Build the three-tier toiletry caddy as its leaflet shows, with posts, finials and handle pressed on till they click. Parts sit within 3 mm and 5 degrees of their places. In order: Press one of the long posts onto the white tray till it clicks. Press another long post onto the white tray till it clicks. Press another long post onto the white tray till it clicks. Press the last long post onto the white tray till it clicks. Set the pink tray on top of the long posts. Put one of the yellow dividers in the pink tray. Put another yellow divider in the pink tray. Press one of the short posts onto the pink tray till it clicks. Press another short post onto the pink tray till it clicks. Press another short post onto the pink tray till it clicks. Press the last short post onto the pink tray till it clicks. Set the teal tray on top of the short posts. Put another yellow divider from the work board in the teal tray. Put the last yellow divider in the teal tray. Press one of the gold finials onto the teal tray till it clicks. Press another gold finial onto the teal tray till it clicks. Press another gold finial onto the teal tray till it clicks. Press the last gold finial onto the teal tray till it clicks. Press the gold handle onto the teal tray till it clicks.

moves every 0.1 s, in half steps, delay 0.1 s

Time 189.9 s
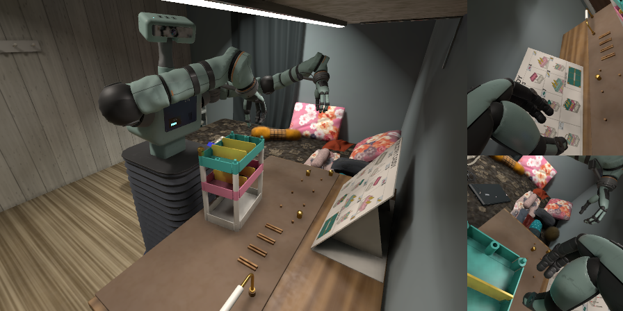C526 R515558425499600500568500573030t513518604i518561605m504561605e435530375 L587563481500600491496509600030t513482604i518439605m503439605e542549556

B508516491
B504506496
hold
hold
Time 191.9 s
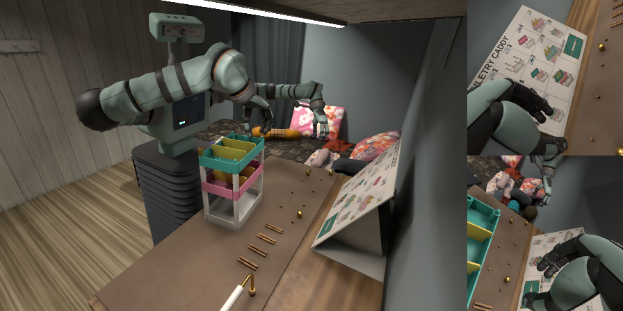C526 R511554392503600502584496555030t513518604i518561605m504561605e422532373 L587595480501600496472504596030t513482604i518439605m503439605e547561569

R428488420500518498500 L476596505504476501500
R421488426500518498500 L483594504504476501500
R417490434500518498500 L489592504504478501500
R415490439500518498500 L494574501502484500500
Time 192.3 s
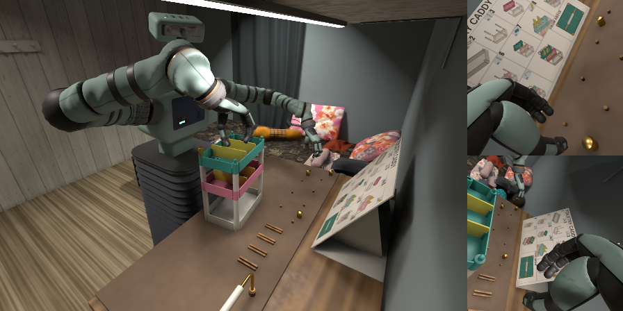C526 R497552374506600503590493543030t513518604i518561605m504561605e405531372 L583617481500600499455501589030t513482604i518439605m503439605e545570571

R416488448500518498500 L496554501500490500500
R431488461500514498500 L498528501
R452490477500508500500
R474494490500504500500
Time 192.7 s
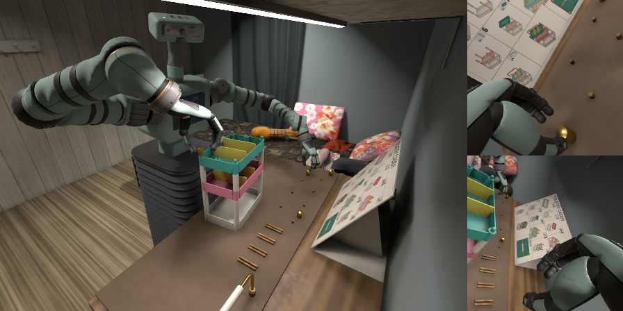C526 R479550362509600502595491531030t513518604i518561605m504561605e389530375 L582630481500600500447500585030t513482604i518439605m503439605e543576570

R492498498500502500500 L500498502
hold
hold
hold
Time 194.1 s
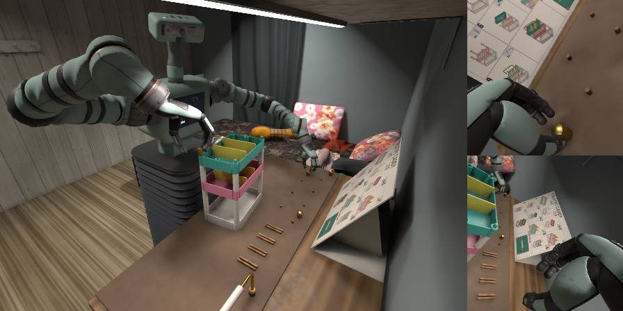C526 R476550360509600502595491529030t513518604i518561605m504561605e386529376 L582634482500600500448500585023t513479604i518444605m503443605e542579569

L497512503i500505500m500504500
Lt500497500i500505500m500504500
Lt499497500m500504500
Lt500501500i499500500m500505500
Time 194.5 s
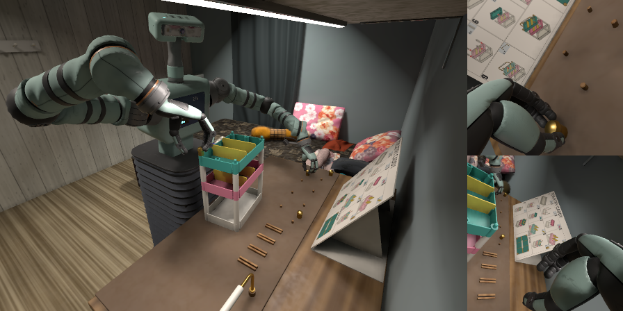C526 R476550360509600502595491529030t513518604i518561605m504561605e386529376 L582636482500600500448500585016t513476604i518448606m503447605e542580569

Lt500499500i499502499m501500500
Lt501493498i499506498m500501499
Lt501487496i500509497m500502498
Lt501488497i500508498
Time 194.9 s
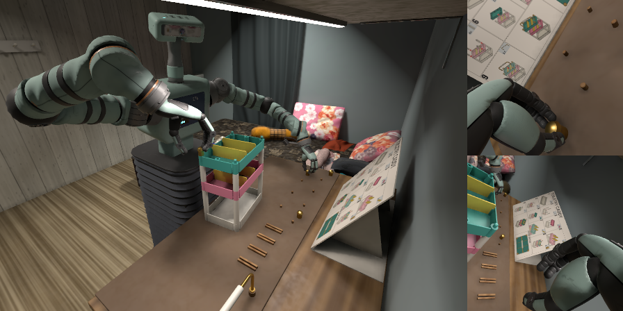C526 R476550360509600502595491529030t513518604i518561605m504561605e386529376 L582636482500600500448500585014t513476604i517450605m503448605e542580569

Lm500503499
hold
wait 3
L500498500
hold
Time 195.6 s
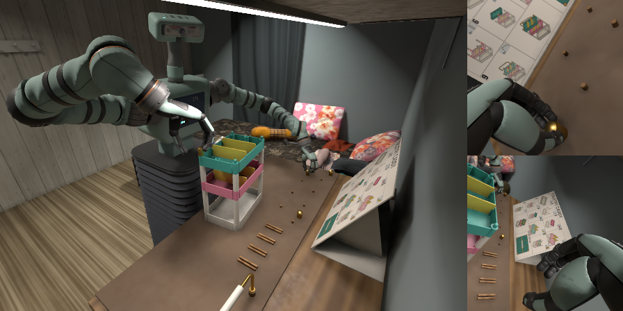C526 R476550360509600502595491529030t513518604i518561605m504561605e386529376 L582636482500600500447500585013t513475604i518450605m503448605e542580569

hold
L498478500500502498500
L494454499500504498500
L483430492500512500500
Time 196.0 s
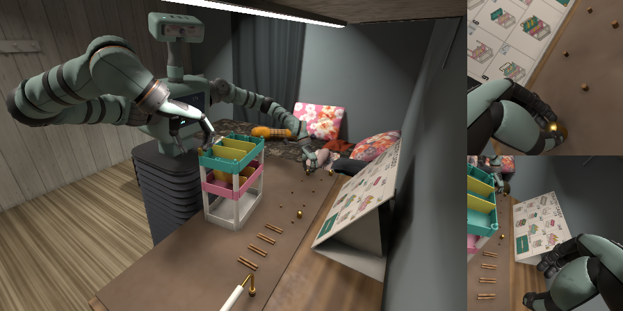C526 R477550360509600502595491529030t513518604i518561605m504561605e386529376 L582634482500600500448500585013t513474604i518450605m503448605e542579569

L473414484500518500500
L459410474500520500500
L450412468500522502500t501488496i499509496m500504498
L446414465500524502500t501486495i499510496
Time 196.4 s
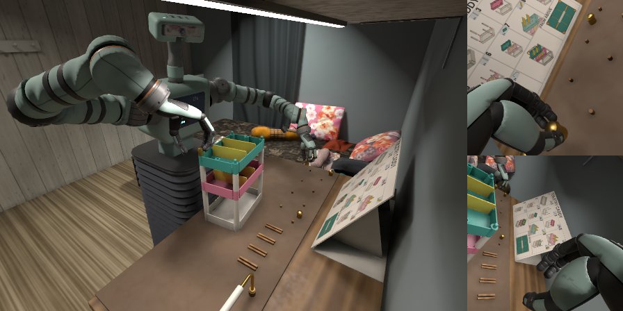C526 R476550361509600502595491529030t513518604i518561605m504561605e386529376 L577618478501600500458500591013t513474604i518450606m503448605e545571569

L443416462500524500500t501485495m501505498
L442418460500522500500i499510496
L440420459500522502500
L439422461500522502500
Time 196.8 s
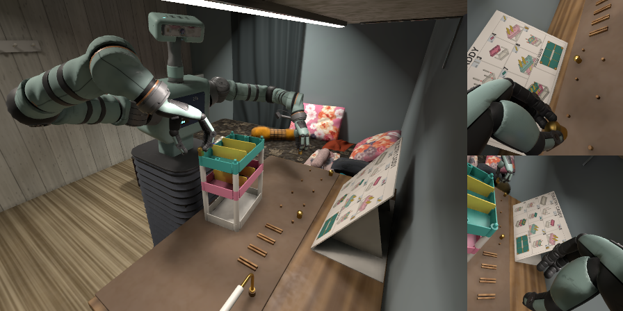C526 R477550360509600502595491529030t513518604i518561605m504561605e386529376 L565600469501600500475500597012t513474604i518451605m504448605e548563564

L437422461500522502500
L438424459500522500500
L436428457500522500500t501490497i500507498m500504499
L432430456500522502500
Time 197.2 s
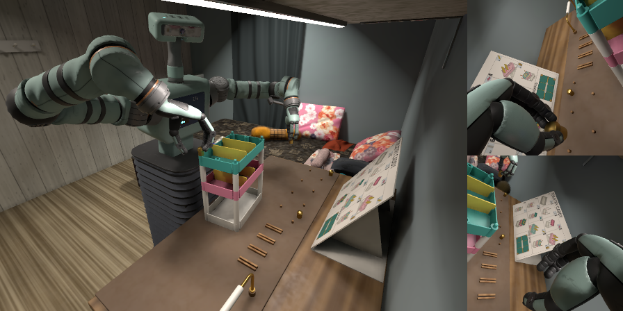C526 R476550360509600502595491529030t513518604i518561605m504561605e386529376 L551583460501600500491500600012t513474604i517451605m504448605e552556555

L430434455500522502500
L429440453500522500500t501489497
L425446452500522500500i499508497
L425460452498522501500t501488497
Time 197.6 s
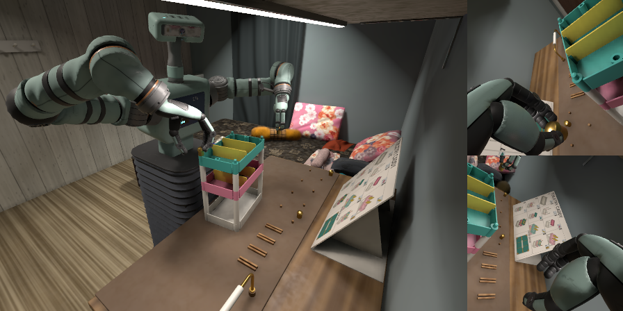C526 R476550360509600502595491529030t513518604i518561605m504561605e386529376 L536569449501600501508499600012t513474604i518450605m504448605e553548540

L430478455498520501500
L451502470500514500500t502487496i500509497m500505498
L476518486
R501496506 L492516498498502501500t502486496
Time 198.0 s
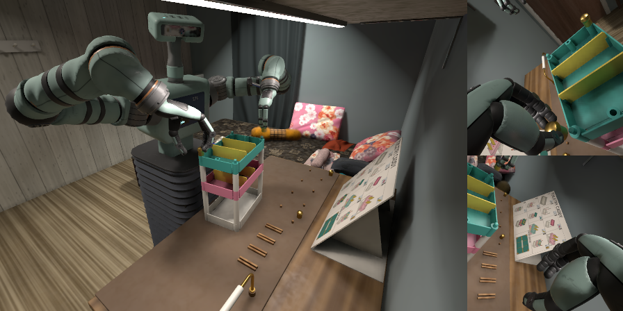C526 R476550360509600502595491529030t513518604i518561605m504561605e386529376 L522565439501600501522499597012t513474604i518451605m503449605e551545526

hold
hold
Lt502486495
Lt502485495i498510497
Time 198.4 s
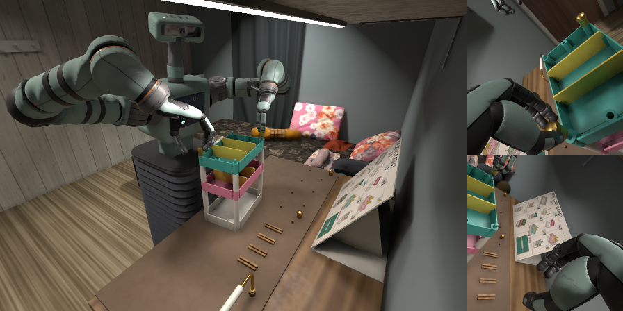C526 R477550361509600502595491529030t513518604i518561605m504561605e386529376 L521567439500600500523500597012t513474604i519451605m503449605e551547526

L497498503
L499502506i499510496e500510498
L499510506e500516498
L499514504e500516498
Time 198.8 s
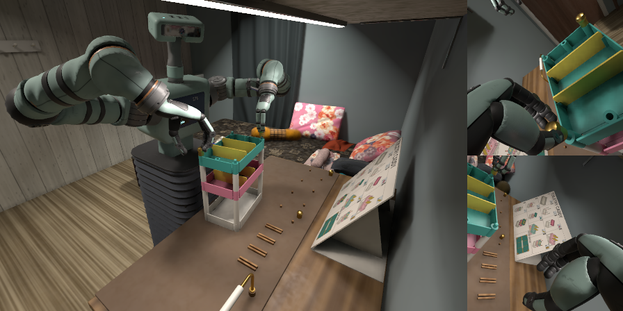C526 R476550360509600502595491529030t513518604i518561605m504561605e386529376 L521568439500600500523500597012t513474604i518451606m503449605e552547526

L499508504
hold
hold
hold
hold
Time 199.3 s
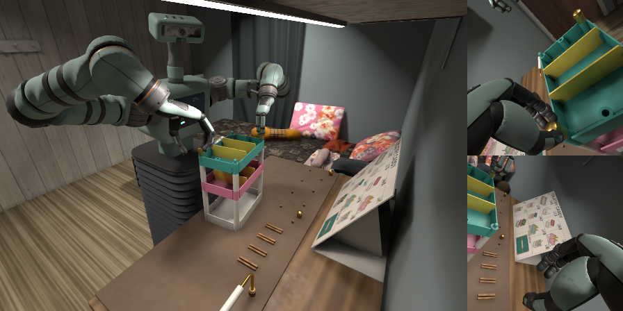C526 R476550360509600502595491529030t513518604i518561605m504561605e386530376 L521570439500600500523500597011t513474604i518451605m503449605e552549526

hold
L501496504
hold
hold
L499506504t502483494i499512496m500507497
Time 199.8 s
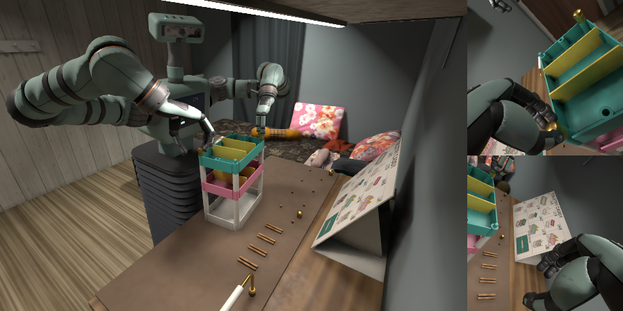C526 R476550360509600502595491529030t513518604i518561605m504561605e386530376 L521570439500600500523500597011t513474604i519451605m503449605e552549527

L497514503t502479491i498514494m500508496
L497518503t503478491i498515494
L499520504t503476491i498515494m501509497
L501520502
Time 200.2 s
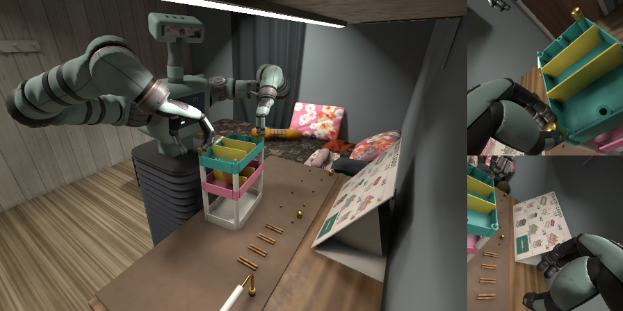C526 R476550361509600502595491529030t513518604i518561605m504561605e386530376 L521571439500600499523501597011t513474604i518451605m503449604e552550527

Lt503477491i499516493m501508497
hold
hold
L501508502t502482494i500512495m501506498
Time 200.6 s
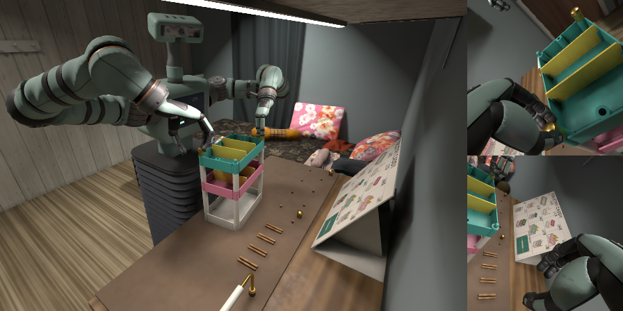C526 R476550361509600502595491529030t513518604i518561605m504561605e387530376 L521572439500600499523501597011t512474604i516451605m503449604e552551527

L501500502t501494499i500504499m500502500
L501498504t500501500i500499500m500499500
L501496504t500501500i500498500m500499500
Lt500501500i500498500m500498500
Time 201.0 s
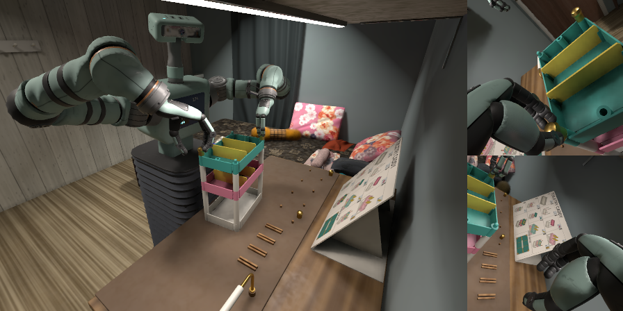C526 R477550360509600502595491529030t513518604i518561605m504561605e387530376 L521571439500600500523500597013t512475604i517450605m503448605e552550527

L499496504t500502500i500498500m500497500
Lt500505500i500493500m500494500
L499496504t500507500i500489500m500492500
L499492504t501505500i501492500m501494500
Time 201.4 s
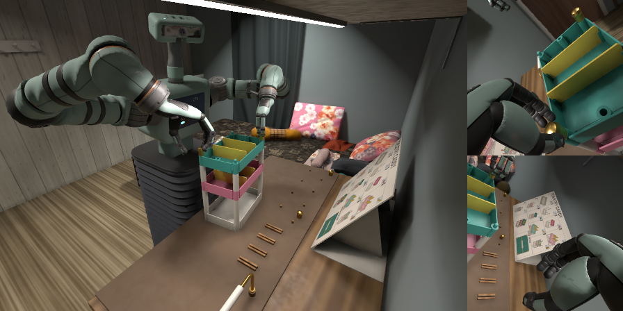C526 R476550361509600502595491529030t513518604i518561605m504561605e386530376 L521571439500600500523500597019t512478604i517447605m503445605e552550527

L499484504
L500462502
L504446499500498500500
L529458482500494500500
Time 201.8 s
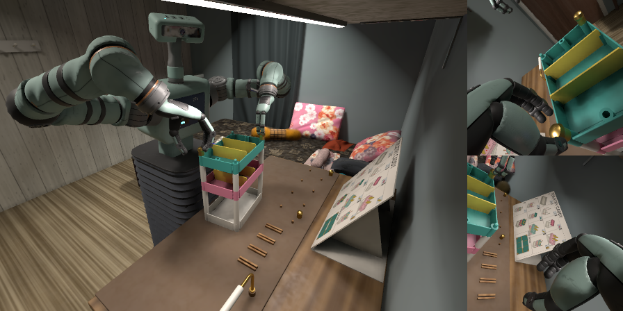C526 R476550360509600502595491529030t513518604i518561605m504561605e386530376 L521567439500600500523500597031t513482604i518439605m503439605e552547526

L556480464500488500500
L570508453500484500500
L573530449500484500500
L569546450499484498500
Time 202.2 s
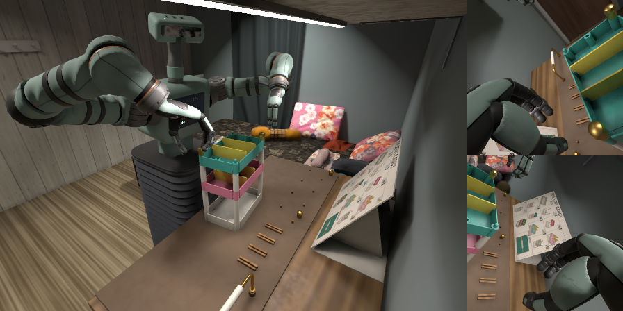C526 R476550360509600502595491529030t513518604i518561605m504561605e386530376 L531563432500600501515499599031t513483604i518439605m504439605e550544521

L564558455499482498500
L557568460499482498500
L548576462499482498500
L541584466499482498500
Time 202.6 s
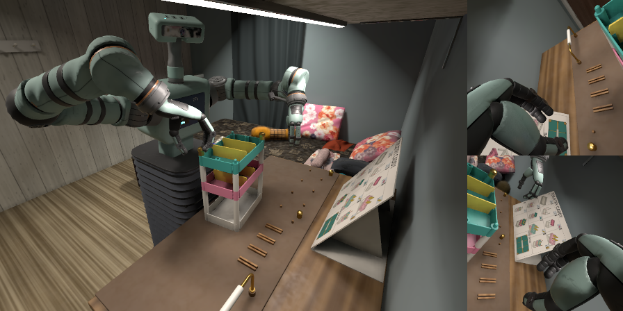C526 R476550360509600502595491529030t513518604i518561605m504561605e386530376 L546575421500600501503499600031t513483604i518439605m504439605e548551514

L533590471498482500500
L524594475498482500500
L517594479499484498500
L509598486499484498500
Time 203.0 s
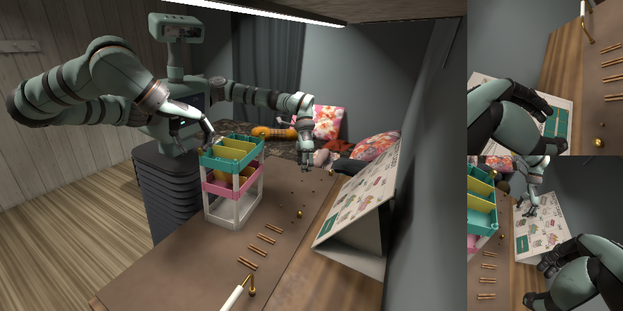C526 R476550360509600502595491529030t513518604i518561605m504561605e386530376 L554597413499600501488499599031t513483604i518439605m504439605e544563508

L502600490499482498500
L496598493498482500500
L495594497498484500500
L496578499500490498500
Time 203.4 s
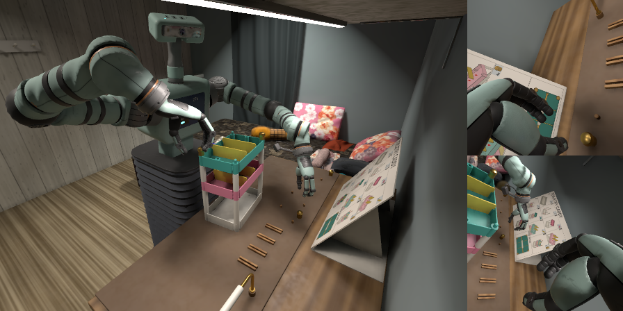C526 R476550360509600502595491529030t513518604i518561605m504561605e386530376 L554617410500600500477500597031t513483604i518439605m504439605e541572506

L498556501500494498500
L497528503
hold
hold
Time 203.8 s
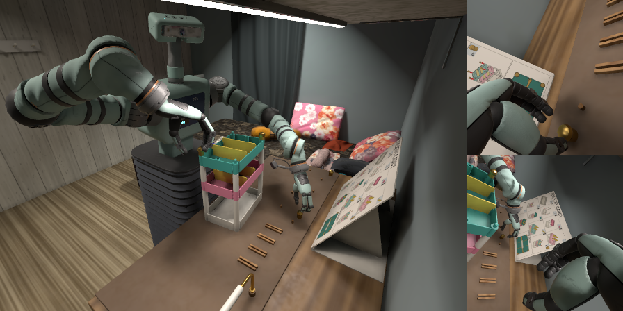C526 R476550360509600502595491529030t513518604i518561605m504561605e386530376 L554630410500600501471499596031t513483604i518439605m504439605e538578505

hold
L500510502498500501500t500494500i500505500m500504500
L500524502
L499524504i500505500m500504500
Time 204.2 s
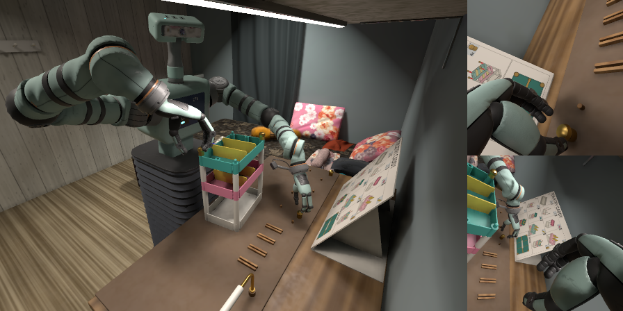C526 R476550361509600502595491529030t513518604i518561605m504561605e386530376 L554631410500600500471500596029t513482604i518440605m504439605e538579505

L499520504t500496500i500506500m500504500
L499510504t500496500i500506500m500504500
Li500506500m500504500
Lt500501500i500501500m500505500
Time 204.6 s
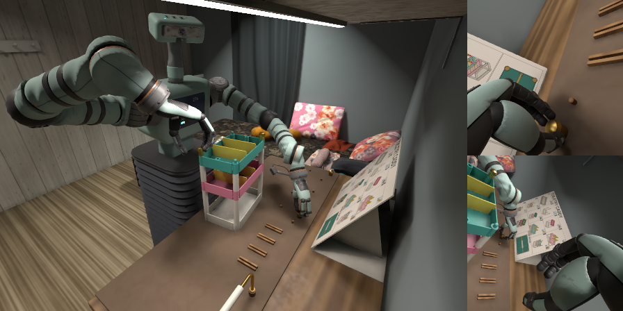C526 R476550360509600502595491529030t513518604i518561605m504561605e386530376 L554636410500600500471500596017t513476605i518447606m504445605e536581505

hold
Lm500505500
Lt500493498i500506498m500500499
Lt501487497i500509498m500501499
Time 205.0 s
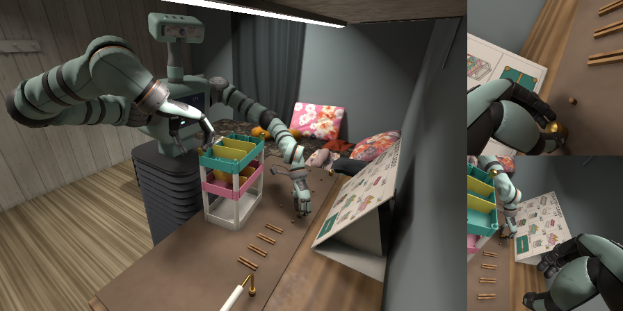C526 R476550360509600502595491529030t513518604i518561605m504561605e386530376 L554636410500600500471500596016t513477605i518448606m504449605e536581505

hold
Lt501488497i499508498m500503499
Li499508497
hold
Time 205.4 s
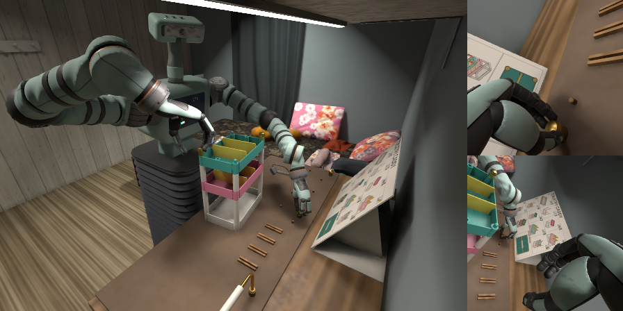C526 R476550361509600502595491529030t513518604i518561605m504561605e386530376 L554636410500600500471500596013t513474604i518450606m503448605e537581505

hold
L500476502500502500500
L498450500500504500500t501488496i499508497
L492424492500508500500t501487496i499509497
